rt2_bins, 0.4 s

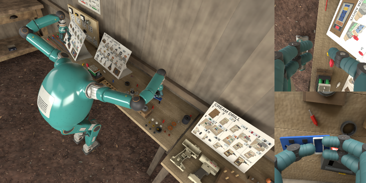R 449 -493 133, 0 -1 -100, -15 99 -1, 9, tips 0 -16 130, 12 11 131, -12 10 131. L 262 467 235, -1 -1 -100, 100 6 -1, 26, tips 0 22 146, 12 -21 146, -12 -21 147. Base. Camera -348 -888 1075, 56 40 -73, 68 -73 11

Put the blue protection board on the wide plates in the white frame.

0 113 201 128 128 127 123 255 128 128 128 128 128 128 128 128 128 128 128 128 128 128 128 204 128 128 128 128 128 128 128 128 128 128 128 128
